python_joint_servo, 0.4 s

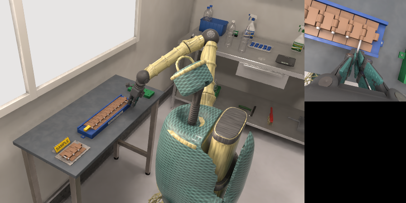R joints 162 45 25 138 103 52 66, 548 -239 49, 31 1 -95, 2 -100 0, 8. Torso joints 473. Base. Camera -268 1087 1100, 38 -75 -55, -86 -50 9
arm.servo_j([2.829, 0.792, 0.438, 2.409, 1.790, 0.901, 1.158])
arm.gripper.move(0.008)
torso.move(0.473)
base.move(0.000, 0.000, 0.000)

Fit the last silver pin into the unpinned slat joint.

arm.servo_j([2.780, 0.818, 0.483, 2.380, 1.775, 0.937, 1.154])
arm.gripper.move(0.000)
